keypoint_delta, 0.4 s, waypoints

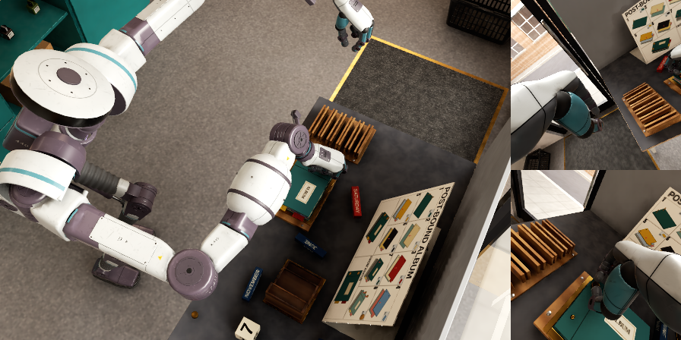R 193 1461 800, 1 100 7, 98 1 -22, 3, tips 24 40 134, 27 72 136, 9 55 79. L 269 1249 1128, -1 100 -1, -87 0 49, 2, tips 21 -41 153, 24 -74 155, 9 -54 92. Base. Camera 2372, -1 87 49, 100 1 0

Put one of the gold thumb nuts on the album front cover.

R501502502494500497502500495t500499500i500501500m500500500 L501500500494500502502500497t500501501i500500500m500500500 B500500500
